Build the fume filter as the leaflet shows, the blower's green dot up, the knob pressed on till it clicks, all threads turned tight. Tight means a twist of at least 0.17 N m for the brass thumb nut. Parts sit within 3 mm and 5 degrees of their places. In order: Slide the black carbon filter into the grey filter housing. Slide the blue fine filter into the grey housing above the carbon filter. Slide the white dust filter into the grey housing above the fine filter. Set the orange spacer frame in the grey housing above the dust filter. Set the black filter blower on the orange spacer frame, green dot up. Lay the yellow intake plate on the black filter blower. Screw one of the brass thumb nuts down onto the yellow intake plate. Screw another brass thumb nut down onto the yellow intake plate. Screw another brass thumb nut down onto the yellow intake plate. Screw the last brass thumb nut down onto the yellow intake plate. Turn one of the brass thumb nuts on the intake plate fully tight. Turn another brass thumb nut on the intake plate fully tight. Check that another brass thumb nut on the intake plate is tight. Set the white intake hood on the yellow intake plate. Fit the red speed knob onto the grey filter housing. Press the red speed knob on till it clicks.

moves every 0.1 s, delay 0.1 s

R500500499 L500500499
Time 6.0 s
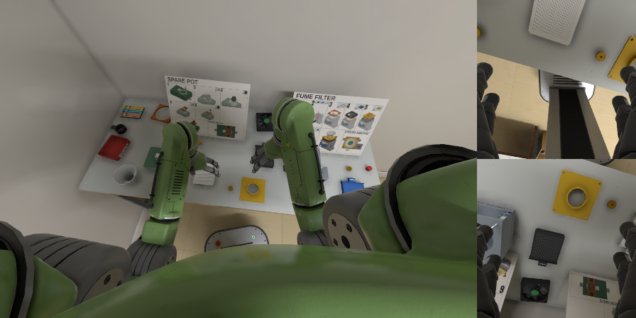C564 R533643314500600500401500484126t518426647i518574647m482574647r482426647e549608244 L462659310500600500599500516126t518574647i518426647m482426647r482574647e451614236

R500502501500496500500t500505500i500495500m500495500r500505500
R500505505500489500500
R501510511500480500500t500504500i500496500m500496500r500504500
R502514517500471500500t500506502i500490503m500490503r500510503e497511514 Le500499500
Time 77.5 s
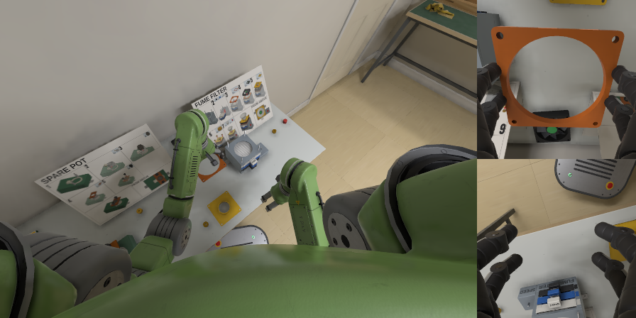C564 R539668286500600500409500459079t518452647i518547646m482548647r482452647e558625216 L468663324500600500422500437113t518565648i518435647m482435647r482564647e457629256

B530446499
B528451499
B525457500
B521463500
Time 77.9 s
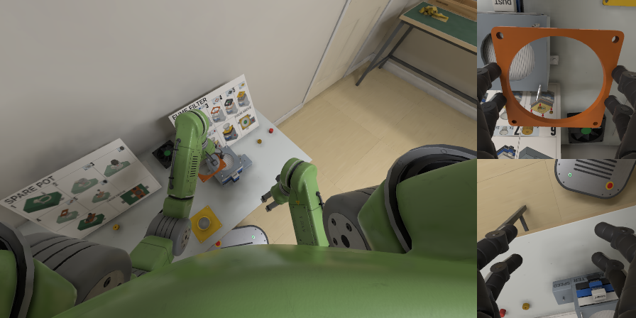C564 R539668286499600500409500459079t518452647i518547646m482548647r482452647e554625213 L468663323500600500422500437113t518565648i518435647m482435647r482564647e453629253

B517469500
B513476499
B509485499
B504493500
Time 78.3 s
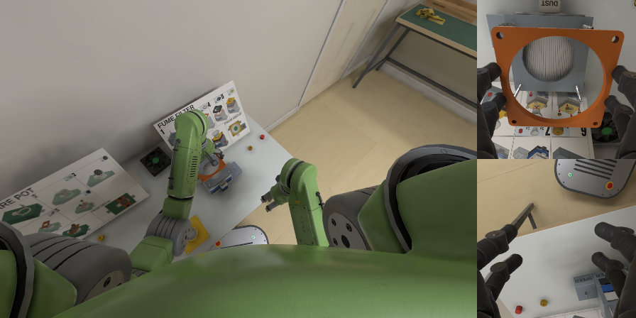C564 R539668286499600500409500459079t518452647i518547646m482548647r482452647e554624213 L468663323500600500422500437113t518565648i518435647m482435647r482564647e453629252

hold
hold
hold
hold
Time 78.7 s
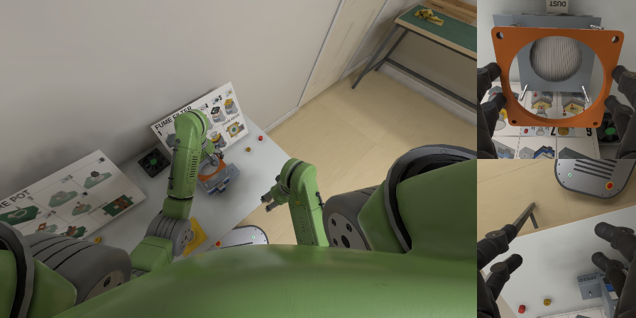C564 R539668286500600500409500459079t518452647i518547646m482548647r482452647e555625213 L468663324500600500423500437113t518565648i518435647m482435647r482564647e454629253

hold
L505504500499500500500
L506508499
L504511499
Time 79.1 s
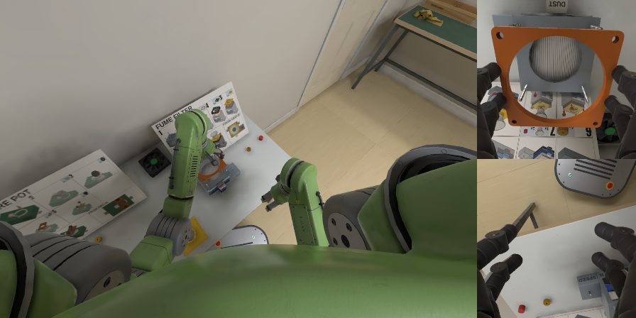C564 R539668287500600500409500459079t518452647i518547646m482548647r482452647e555625213 L469664324500600500423500437113t518565648i518435647m482435647r482564647e454629253

L501511499e500505499
Le500502499
L500502498
L500500499
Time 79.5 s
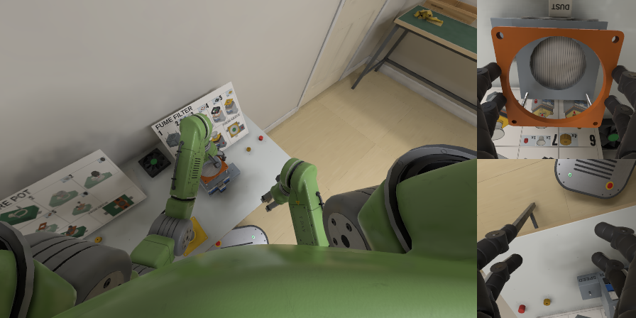C564 R539668287500600500409500459079t518452647i518547646m482548647r482452647e555625214 L470668324500600499422500437113t518565648i518435647m482435647r482564647e454631253

hold
hold
L499503499
L498506498499499500500
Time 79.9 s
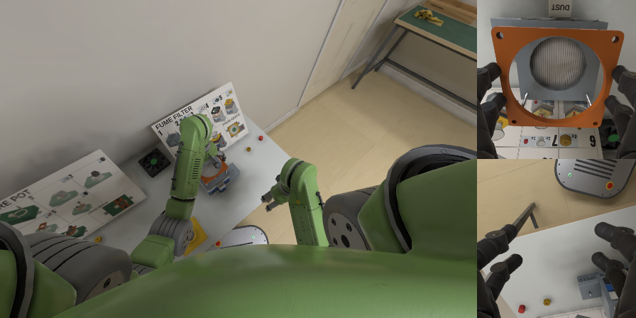C564 R539668287500600500409500459079t518452647i518547646m482548647r482452647e555625213 L470668324500600499422500437113t518565648i518435647m482435647r482564647e454632253

L498507498e499499499
L499507498e499499498
L500507499t500465501i500559495m500560495e499501498
L500508499e500503498
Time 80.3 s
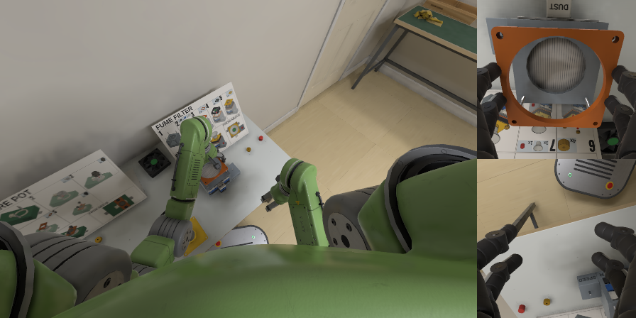C564 R539668287500600500409500459079t518452647i518547646m482548647r482452647e555625213 L469672323500600498423499436113t518565648i518435647m482435647r482564647e454632252

L500505500
hold
hold
hold
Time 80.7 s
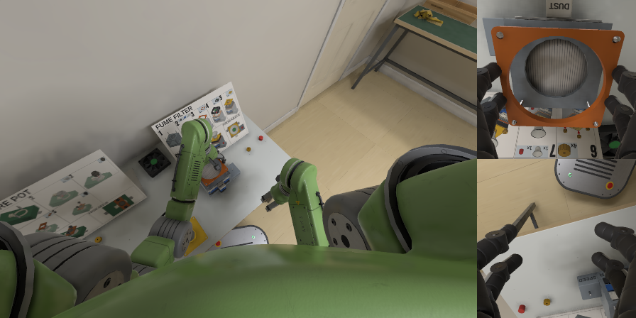C564 R539668287500600500409500459079t518452647i518547646m482548647r482452647e555625214 L469674323500600498423499436113t518565648i518436647m482435647r482564647e454633252

hold
hold
L499500499
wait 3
L500505499
L500512499
L500517499
